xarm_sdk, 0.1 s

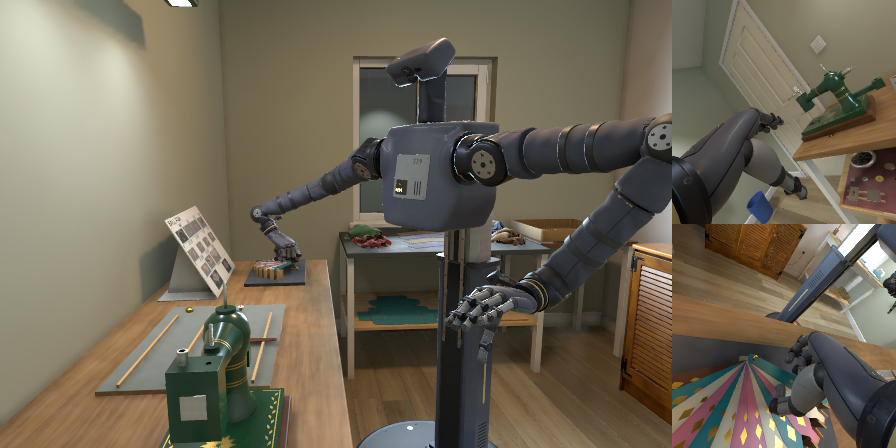R 168 -627 50, -5 -2 -100, -51 86 1, 22, tips 17 20 107, 17 70 108, 6 44 74, -9 40 66, -21 39 59. L 337 379 152, 72 0 -70, -70 0 -72, 96, tips 15 12 123, 21 -106 124, 4 -106 125, -13 -107 122, -28 -104 102. Base. Camera 900 829 459, -54 -83 -16, -83 55 -1
right.set_servo_cartesian([168.1, -627.5, 50.5, 179.4, -3.0, -149.4])
right.set_gripper_position(196)
right.move_thumb(16.6, 19.7, 106.6)
right.move_index(16.9, 69.8, 108.1)
right.move_middle(6.3, 43.8, 73.7)
right.move_ring(-9.5, 40.4, 65.9)
right.move_little(-21.3, 39.4, 59.4)
left.set_servo_cartesian([337.4, 378.9, 152.4, -134.1, -0.3, -89.9])
left.set_gripper_position(850)
left.move_thumb(15.1, 12.0, 123.1)
left.move_index(21.1, -105.7, 124.2)
left.move_middle(4.0, -106.2, 125.3)
left.move_ring(-12.5, -106.9, 121.6)
left.move_little(-28.1, -104.4, 102.2)
base.move(0.0, 0.0, 0.0)

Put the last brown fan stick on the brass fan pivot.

right.set_servo_cartesian([176.1, -615.8, 71.4, 179.4, -3.0, -150.9])
right.set_gripper_position(164)
right.move_thumb(16.6, 23.7, 106.6)
right.move_index(16.9, 69.9, 108.0)
right.move_middle(6.3, 43.8, 73.8)
right.move_ring(-9.5, 40.4, 66.0)
right.move_little(-20.9, 39.5, 58.8)
left.set_servo_cartesian([337.3, 379.4, 152.3, -134.1, -0.3, -89.9])
base.move(0.0, -0.1, 0.0)
